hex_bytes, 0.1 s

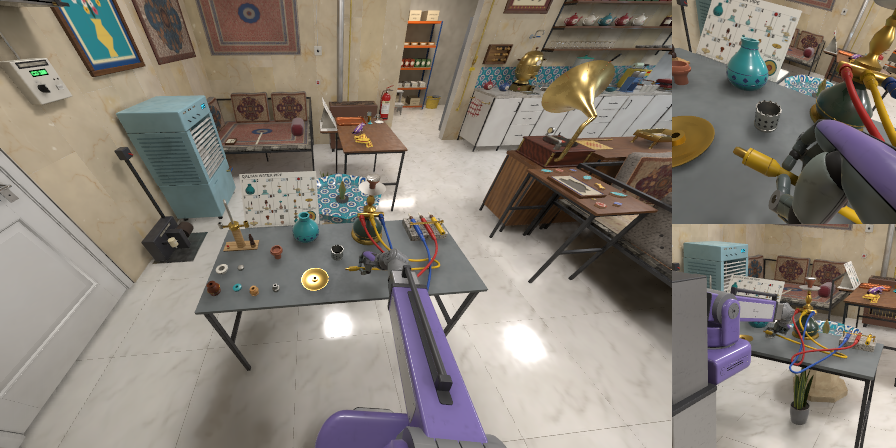R 105 790 612, -40 92 -6, -12 1 99, 0, tips 17 37 104, 19 57 104, 7 32 75, -8 28 68, -17 30 59. Base. Camera 858, 0 65 76, 100 0 0

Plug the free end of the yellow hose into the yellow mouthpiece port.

88384D73A7938788BFFFF80080080080080080080180A7F18018097F4800800800800800800
